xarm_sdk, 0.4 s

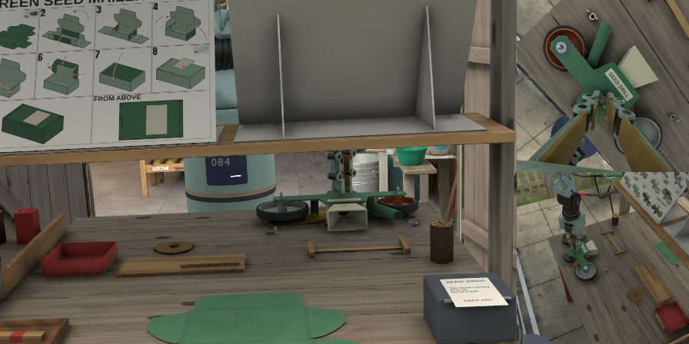R 570 315 940, 0 0 -100, 69 -72 0, 15. Camera 2398 171 1363, -98 -3 -21, -2 100 -5
arm.set_servo_cartesian([570.2, 315.0, 940.3, -180.0, 0.1, 43.6])
arm.set_gripper_position(71)

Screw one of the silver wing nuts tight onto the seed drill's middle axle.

arm.set_servo_cartesian([570.1, 315.0, 941.3, -180.0, 0.0, 40.7])
arm.set_gripper_position(4)
